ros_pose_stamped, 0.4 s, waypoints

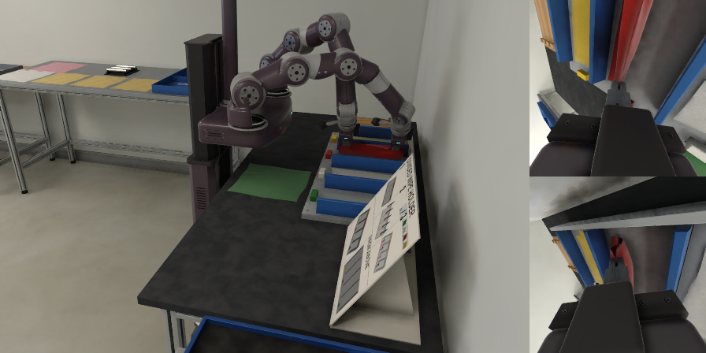R 548 142 936, 0 62 -79, -1 -79 -62, 2. L 364 142 935, 1 61 -79, 0 -79 -61, 2. Base. Camera 465 -1498 1567, -23 87 -44, 97 26 0
right_pose: {position: {x: 0.5484, y: 0.1417, z: 0.9363}, orientation: {x: -0.945, y: 0.006, z: 0.001, w: 0.328}}
right_gripper: {position: 0.0022}
left_pose: {position: {x: 0.3638, y: 0.1424, z: 0.9352}, orientation: {x: -0.946, y: 0.002, z: -0.007, w: 0.323}}
left_gripper: {position: 0.0023}
base: {forward: 0.0000, left: 0.0000, turn_left: 0.000}

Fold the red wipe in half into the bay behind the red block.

right_pose: {position: {x: 0.5488, y: 0.1211, z: 0.9099}, orientation: {x: -0.948, y: 0.007, z: 0.004, w: 0.317}}
right_gripper: {position: 0.0010}
left_pose: {position: {x: 0.3634, y: 0.1221, z: 0.9087}, orientation: {x: -0.950, y: 0.002, z: -0.005, w: 0.312}}
left_gripper: {position: 0.0011}
base: {forward: 0.0001, left: 0.0002, turn_left: 0.000}
